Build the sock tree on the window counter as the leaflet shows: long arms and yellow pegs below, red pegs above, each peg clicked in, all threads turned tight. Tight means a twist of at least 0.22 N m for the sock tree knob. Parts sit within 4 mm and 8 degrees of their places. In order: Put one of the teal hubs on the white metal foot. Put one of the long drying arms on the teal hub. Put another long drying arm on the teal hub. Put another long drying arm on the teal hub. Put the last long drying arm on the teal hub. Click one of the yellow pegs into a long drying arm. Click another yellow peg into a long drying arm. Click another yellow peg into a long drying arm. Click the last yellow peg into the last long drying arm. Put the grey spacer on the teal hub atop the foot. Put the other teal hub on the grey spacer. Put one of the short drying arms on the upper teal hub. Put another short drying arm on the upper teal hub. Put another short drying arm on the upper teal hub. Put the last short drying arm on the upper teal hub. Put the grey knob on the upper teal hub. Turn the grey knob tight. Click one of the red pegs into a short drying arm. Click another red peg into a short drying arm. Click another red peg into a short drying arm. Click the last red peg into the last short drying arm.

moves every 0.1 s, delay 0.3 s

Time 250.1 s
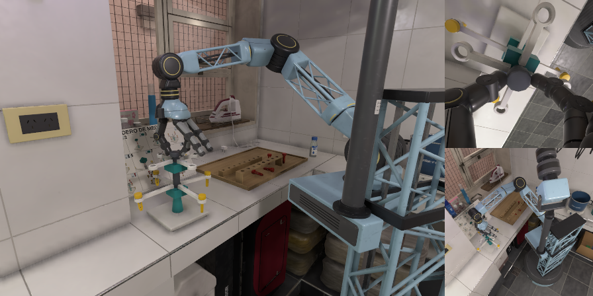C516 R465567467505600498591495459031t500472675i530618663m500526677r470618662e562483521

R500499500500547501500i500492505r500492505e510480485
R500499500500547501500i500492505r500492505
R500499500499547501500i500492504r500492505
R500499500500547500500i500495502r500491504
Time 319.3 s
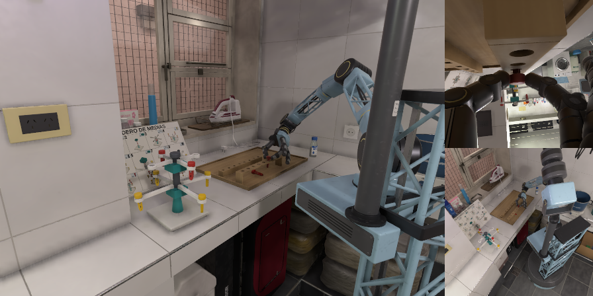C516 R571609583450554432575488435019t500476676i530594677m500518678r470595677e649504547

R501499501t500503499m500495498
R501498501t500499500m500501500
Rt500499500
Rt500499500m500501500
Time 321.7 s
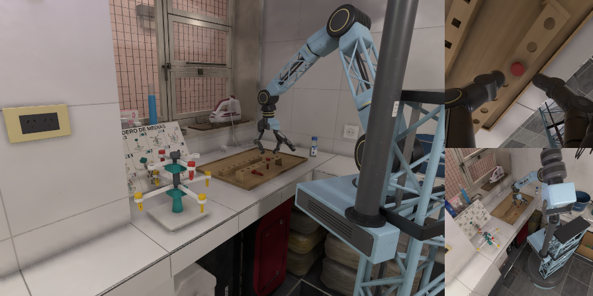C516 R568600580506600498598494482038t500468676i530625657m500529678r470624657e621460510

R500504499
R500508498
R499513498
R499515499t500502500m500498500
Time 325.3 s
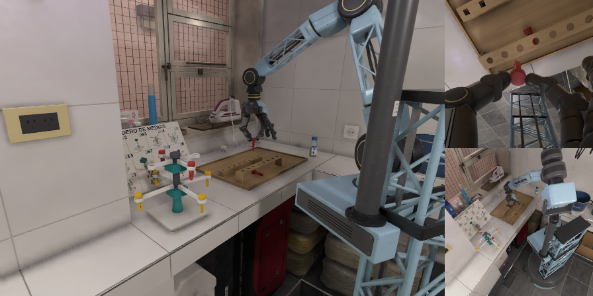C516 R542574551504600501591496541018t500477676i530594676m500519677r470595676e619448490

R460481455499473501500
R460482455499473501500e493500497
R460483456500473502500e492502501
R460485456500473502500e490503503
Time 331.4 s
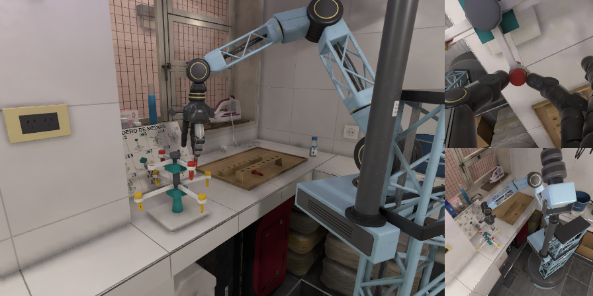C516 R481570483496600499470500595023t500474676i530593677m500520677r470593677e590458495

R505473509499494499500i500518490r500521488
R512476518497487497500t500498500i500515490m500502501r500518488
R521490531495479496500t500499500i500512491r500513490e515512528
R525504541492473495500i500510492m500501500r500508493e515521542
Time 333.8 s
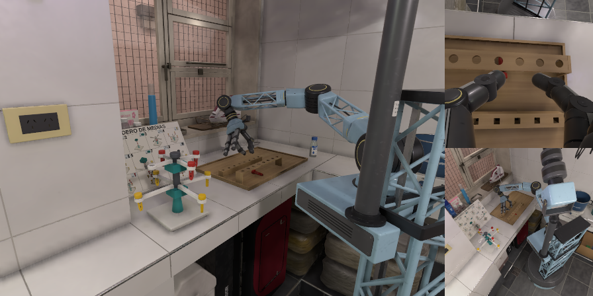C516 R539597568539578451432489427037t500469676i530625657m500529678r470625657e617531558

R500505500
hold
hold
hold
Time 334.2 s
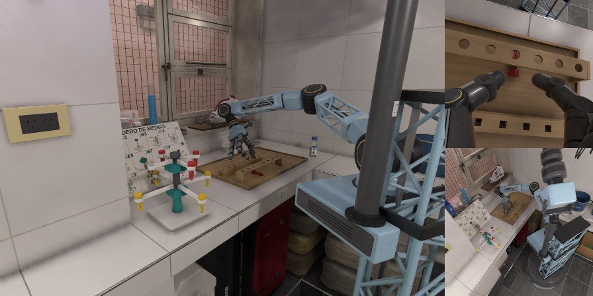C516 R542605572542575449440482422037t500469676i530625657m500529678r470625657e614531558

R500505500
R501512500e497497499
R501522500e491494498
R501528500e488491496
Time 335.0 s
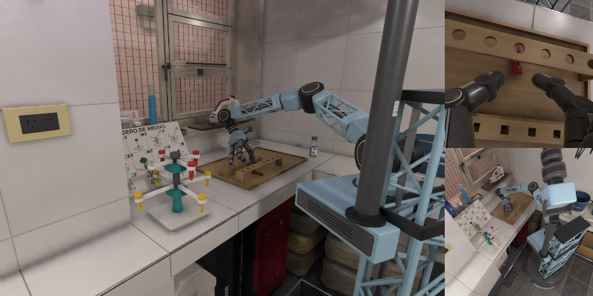C516 R542614572543575450440482422037t500469676i530625657m500529678r470625657e610529557

R506510494500501500500t500506500m500495500
R505508495t500509500m500491500
R503504496t500504500m500493500
R501504497t500505499i500498502m500493498r500499501
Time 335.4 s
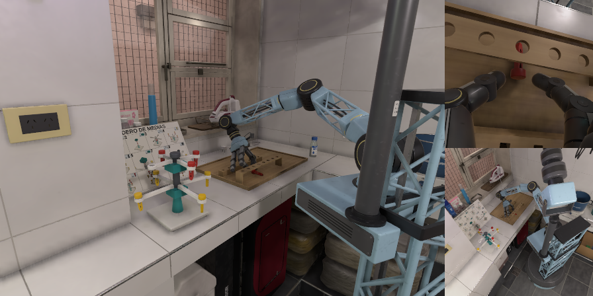C516 R544620570543575450440482422037t500469676i530625657m500529678r470625657e610526556

Rt500513496i500493506m500484494r500496504
Rt500519493i500493506m500475489r500492507
R500503498t500520493i500492506m500476490r500491507
R500502498i500492506r500492507
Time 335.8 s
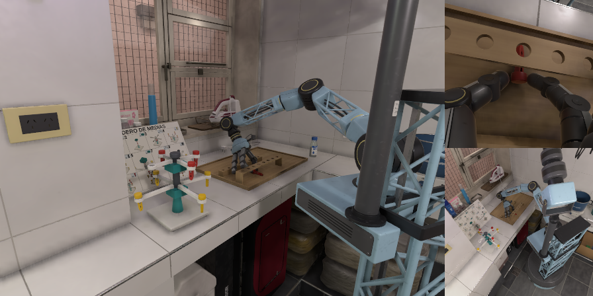C516 R546622569543575450439483422024t500474676i530625657m500521678r470625657e611526556

R500497499i500492506m500476490r500492506
R499493500i500492505m500476489r500492505
R496492503t500514495i500492505m500478490r500492505
R493493506t500508498i500492505m500486494r500493505
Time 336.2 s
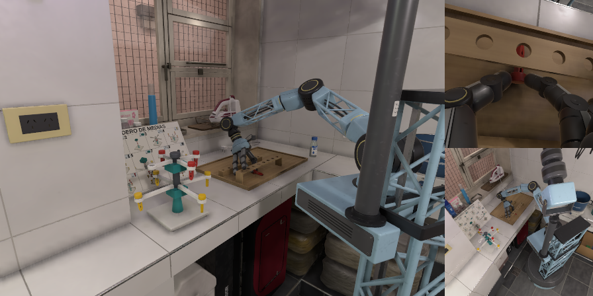C516 R546622569543575450439483422016t500478675i530617663m500518676r470615665e611526556

R490497509t500505499i500492505m500489496r500492505
R489499510i500492505r500494503
R488500511i500492504r500500499
R488500510t500507498m500490496r500500499
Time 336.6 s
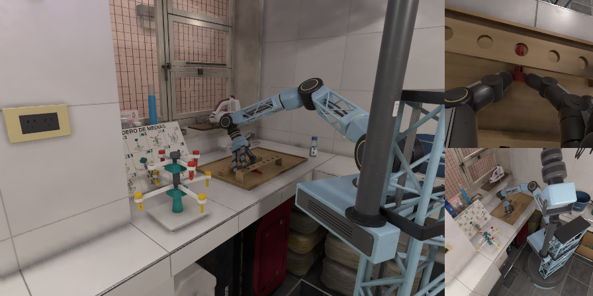C516 R544619570543575449439482423017t500478675i530607670m500518677r470607671e610525556

R489500510r500497501e483503497
R489499510i500497501r500494503e480499495
R491493508r500493503e484496495
R494486506
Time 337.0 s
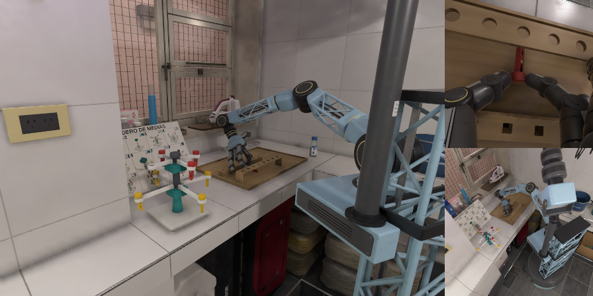C516 R539619574542575449439482423018t500477675i530598675m500518677r470603673e604529556

R497477503
R498471501e497481493
R500474500e494476490
R501481500
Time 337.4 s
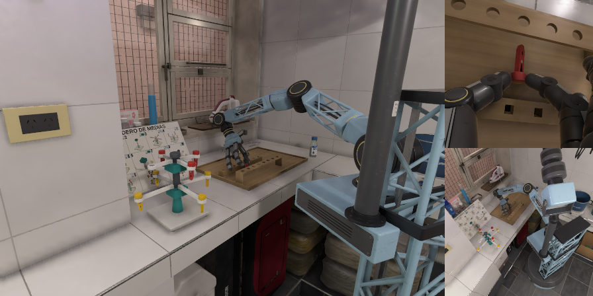C516 R536616578543575449439482423018t500478675i530595676m500518677r470595676e597527554

R501491500
R500497500
hold
hold
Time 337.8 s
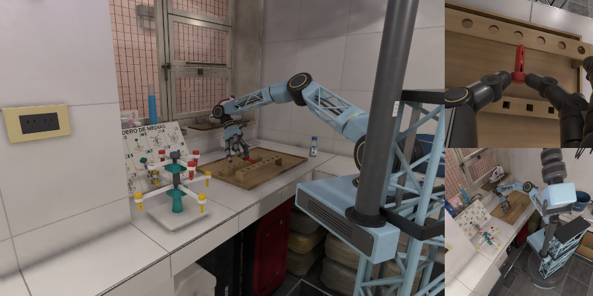C516 R535606578542575449439482422018t500478675i530595676m500518677r470594676e596519550

R501495500501500499500
R502489499504501499500
R504488496512506497500
R507490493519510495500
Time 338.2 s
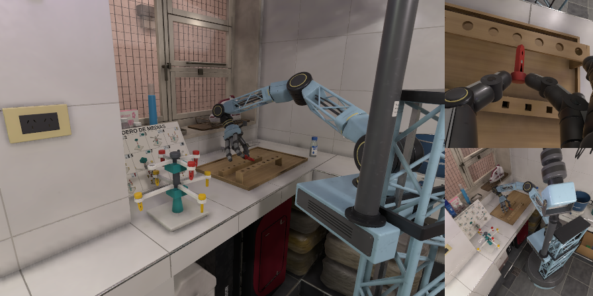C516 R535605578543575449439482423018t500478675i530595676m500518677r470594676e596519550

R508490491525514494500t500508497m500488495
R509490489529516494500t500510496m500484493
R510490488530517496500t500512496m500481492
R510490488531518498500t500514495m500478491e509448465
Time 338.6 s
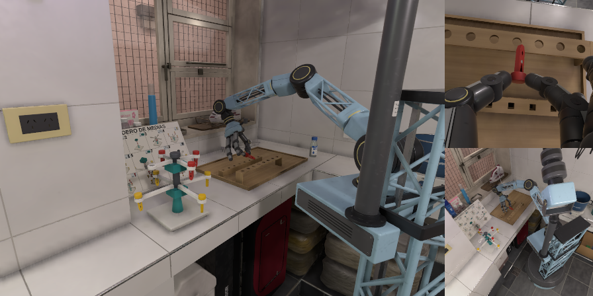C516 R537601577543580458433498426018t500478675i530595676m500518677r470594676e599508546

R510490489531518499500t500516494m500476489
R510490488531519501500m500474488
R509490488531519503500t500517493
R510490488530518504500m500473488
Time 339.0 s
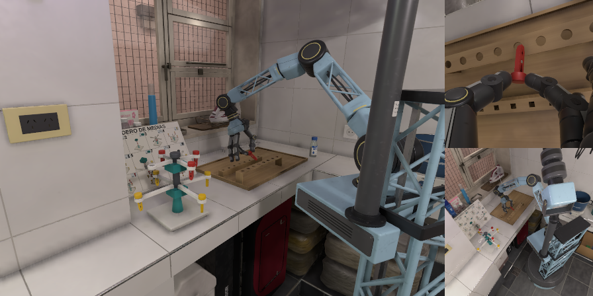C516 R541598573542590486418531452017t500478675i530595676m500518677r470594676e602485533

R509492488528517506500
R509492489527516507500e498473461
R509493490526515508500e497477465
R508494490525514509500e496481467
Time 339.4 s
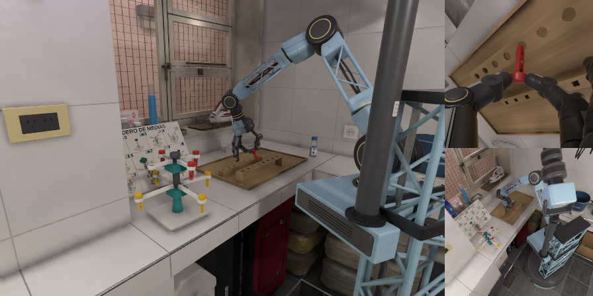C516 R545594568540590516409542495016t500479675i530595676m500518677r470594676e602467514

R507494490524514510500e494484470
R508498491522513510500
R507503493519510509500
R504509495512506505500
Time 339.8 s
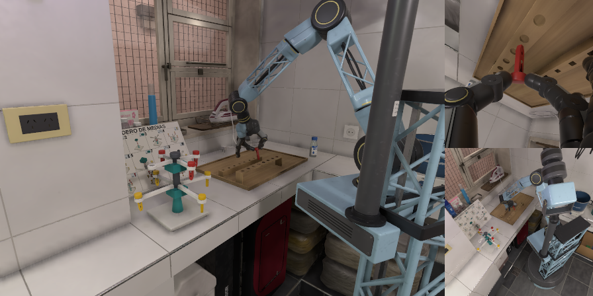C516 R549591565537583541408526530016t500479675i530595676m500518677r470594676e600456498

R501511497505502502500
R500508500
Rt500514495i500499500m500477490
Rt500508497i500498501m500485494r500499501
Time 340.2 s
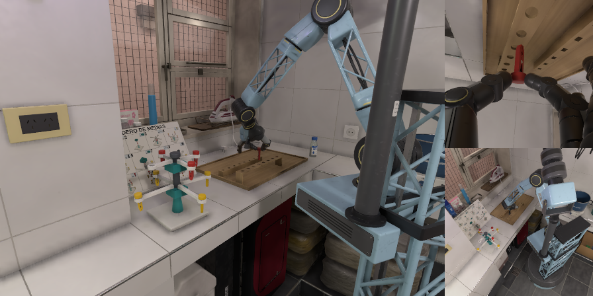C516 R551592562534574557412504548016t500479675i530595676m500518677r470594676e597454491

Rt500507498i500499501m500488495
R501500500
R501503498500500501500
R501507497501500501500
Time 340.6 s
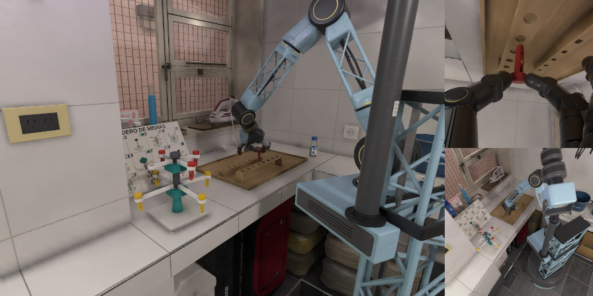C516 R551594562534574558412503548017t500478675i530594676m500518677r470594676e596454492

R500509498
R500509499
R500509500
R501511500500500501500
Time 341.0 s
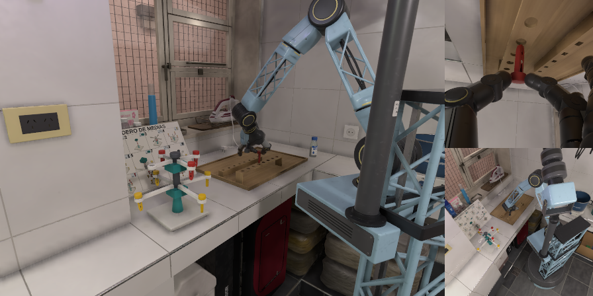C516 R552596561534574559412502548017t500478675i530594677m500518677r470594677e595455493

R500513500
R501514500
R500514500
R500514499
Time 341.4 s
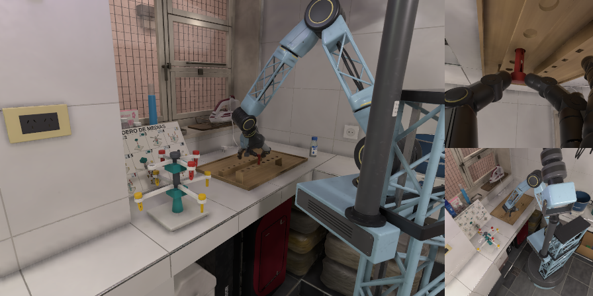C516 R552601561533574559412501548017t500478675i530594677m500518677r470594677e593457495

R500513499
R500510500
R500506500
hold
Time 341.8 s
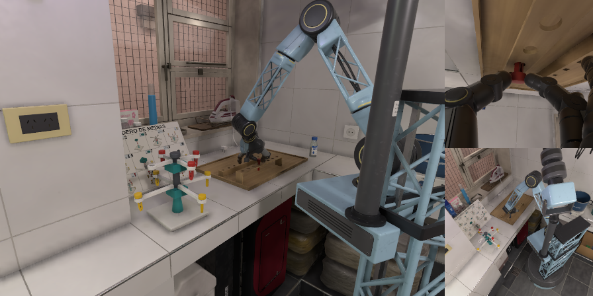C516 R552607561533574559412501548017t500478675i530594677m500518677r470594677e590460498

hold
hold
hold
R500499500t500505499i500501499m500491497r500501499
R500498500t500502499i500501500m500497499r500501500
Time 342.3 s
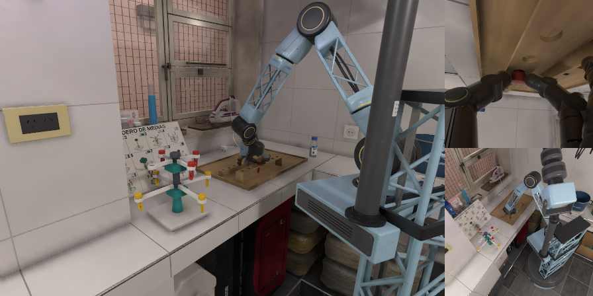C516 R551609561533574559412501548017t500478675i530594677m500518677r470594677e589461500

Rt500499500i500500501m500501500r500500501
Ri500499500r500499500
Rt500499500i500499500m500501500r500499500
R501499500t500499500
R501494500t500496500m500503500
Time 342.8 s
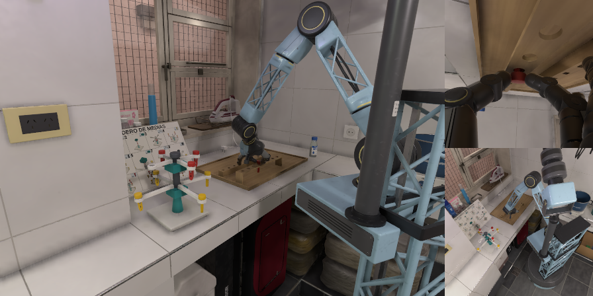C516 R551608561533574559412501548019t500477676i530595677m500519677r470595677e589461500

R500488500499501501500t500493500i500512494m500507500r500512494
R501481500495502505500t500494500i500519490m500507500r500519489
R502478502491502509500t500499500i500520489m500502500r500524485
R504482503486503513500t500498500i500516489m500503501r500518488e533482485
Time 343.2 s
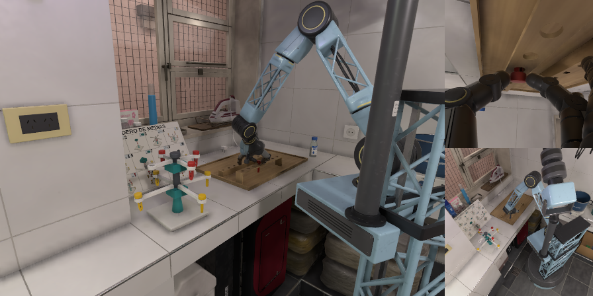C516 R552607561533574559412501548022t500475676i530593677m500521677r470593677e590460499

R503489504483505515500t500498500i500511491m500503501r500513490e528485486
R502493504483505516500i500509493r500507494e523489489
R502494504483505515500i500507494m500502500r500505496e522493495
R503494505483505515500e521497501
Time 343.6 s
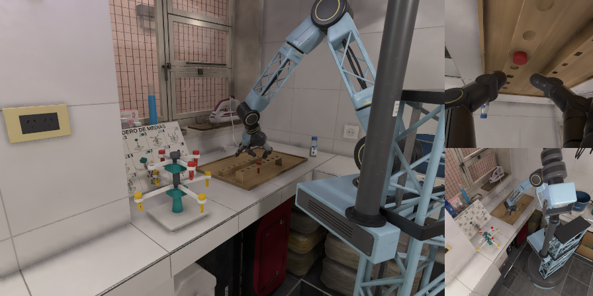C516 R552600561526584548414497551032t500471676i530614666m500526678r470616663e600453493

R503496505483505514500i500502498e520500507
R503500505483506514500e518504514
R502505504485505512500e515507518
R501510503491503507500e508507516
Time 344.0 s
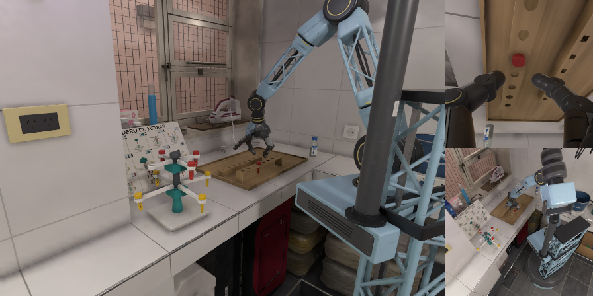C516 R553597562509596525419493558037t500468676i530623658m500529678r470625657e609450490

R500511501496501503500e502506511
hold
hold
hold
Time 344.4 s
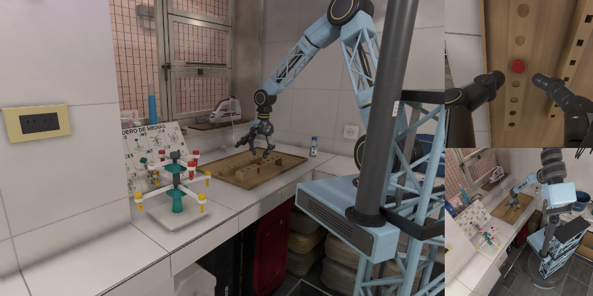C516 R553599563495600506424493565038t500468676i530624657m500529678r470625657e614452496

hold
R500504501
R501509501
R501513501
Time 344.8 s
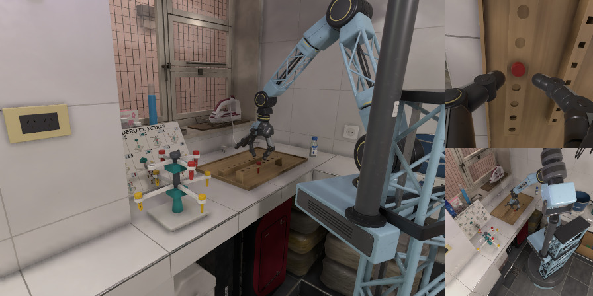C516 R553601563494600505424493565038t500468676i530624657m500529678r470625657e614453497

R500515501t500502500m500498500
R500513500t500505500m500494500
R500510500t500509500m500491500
Rm500497500
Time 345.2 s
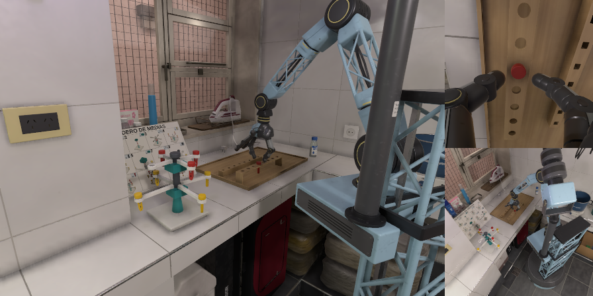C516 R553604563494600504424493565038t500468676i530624657m500529678r470625657e613454499

Rt500506499i500498501m500492498r500499501
Rt500501500i500501500m500498500r500500499
Rm500499500
Rt500507498i500499502m500491497r500499501
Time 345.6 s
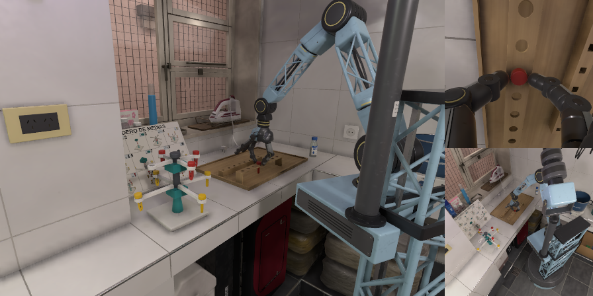C516 R553608564494600504424493565024t500475676i530624657m500523678r470625657e612456502

R500499500t500515495i500493506m500479492r500497502
R500494500t500520492m500472487r500495504
R500487500i500492506r500491507
R500477500t500519493i500492506m500472488r500492506
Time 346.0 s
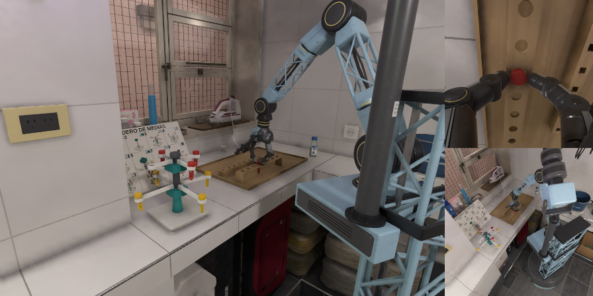C516 R553608564494600505424493565022t500476676i530625657m500521678r470621661e612456502

R500470499t500518493i500492506r500492506
R500473500i500492505r500492505
R500481500i500492505r500493505
R500492500i500492505
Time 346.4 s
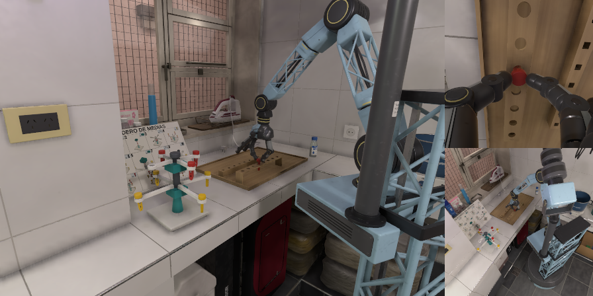C516 R553603564494600505424493565018t500479675i530615664m500520677r470614666e614454499

R500497500i500492505r500496502
Ri500492505r500501499
hold
Ri500497501r500498501
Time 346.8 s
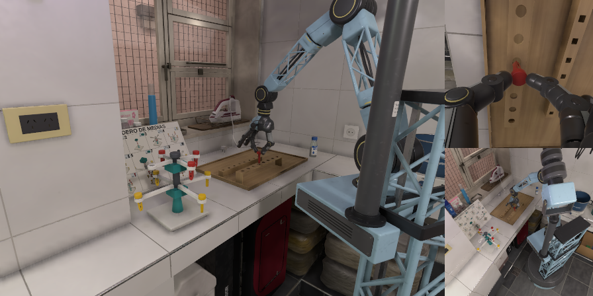C516 R553594563494600505424493565018t500479675i530606671m500520678r470606671e616451494

R499495499
R496488496
R488482486i500497501r500497501
R478479476
